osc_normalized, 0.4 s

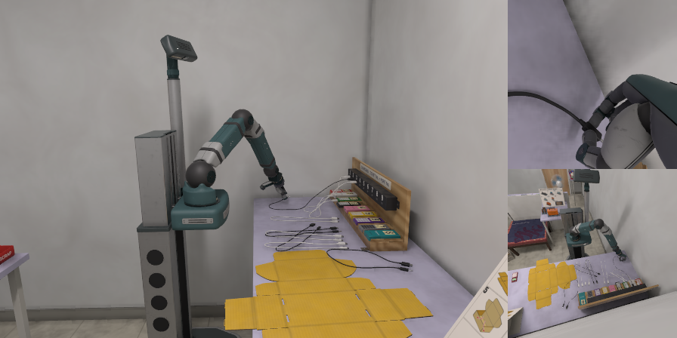R 430 544 25, 46 -2 -89, 3 100 0, 0, tips 17 35 106, 19 56 108, 6 45 63. Base. Camera 285 -1303 580, -2 98 -20, 100 1 -3

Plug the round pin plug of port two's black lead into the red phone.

[0.096, 0.026, -0.144, 0.005, -0.251, 0.179, 0.99, 0.000, 0.000, 0.000, 0.000, 0.000, 0.000, 0.000, 0.000, 0.000, 0.000, 0.000, 0.000]
